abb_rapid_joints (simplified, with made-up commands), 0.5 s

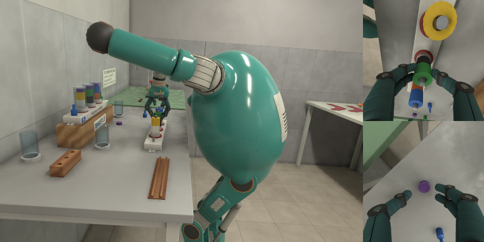R joints 84 68 -63 82 -92 87 42, 562 -329 50, 0 0 -100, -99 17 0, 47, tips 0 -33 145, 12 31 147, -12 31 147. L joints 117 64 -89 144 -93 66 143, 311 82 104, 11 -16 -98, 81 59 -1, 28, tips 0 24 145, 12 -20 146, -12 -23 147. Torso joints 435. Base. Camera -241 977 386, 41 -87 -28, -89 -45 7
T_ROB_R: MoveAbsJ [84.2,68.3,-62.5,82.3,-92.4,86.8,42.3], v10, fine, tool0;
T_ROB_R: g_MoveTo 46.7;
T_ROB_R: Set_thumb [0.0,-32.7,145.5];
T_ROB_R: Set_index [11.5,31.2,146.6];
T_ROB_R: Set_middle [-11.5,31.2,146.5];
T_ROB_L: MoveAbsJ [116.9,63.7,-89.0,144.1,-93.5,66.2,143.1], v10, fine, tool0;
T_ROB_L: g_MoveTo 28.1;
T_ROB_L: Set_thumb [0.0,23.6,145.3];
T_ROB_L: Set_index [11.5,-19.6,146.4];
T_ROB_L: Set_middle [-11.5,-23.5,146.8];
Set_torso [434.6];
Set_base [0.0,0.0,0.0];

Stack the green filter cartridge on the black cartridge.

T_ROB_R: MoveAbsJ [82.1,67.1,-63.2,81.5,-93.8,84.3,42.1], v60, fine, tool0;
T_ROB_R: g_MoveTo 32.1;
T_ROB_R: Set_thumb [0.0,-24.4,145.5];
T_ROB_R: Set_index [11.5,23.1,146.6];
T_ROB_R: Set_middle [-11.5,23.1,146.5];
T_ROB_L: MoveAbsJ [117.4,64.1,-88.5,144.2,-92.4,66.4,142.8], v10, fine, tool0;
T_ROB_L: g_MoveTo 33.8;
T_ROB_L: Set_thumb [0.0,27.4,145.7];
T_ROB_L: Set_index [11.5,-23.1,146.5];
T_ROB_L: Set_middle [-11.5,-27.0,146.9];
Set_base [-0.1,0.1,0.0];
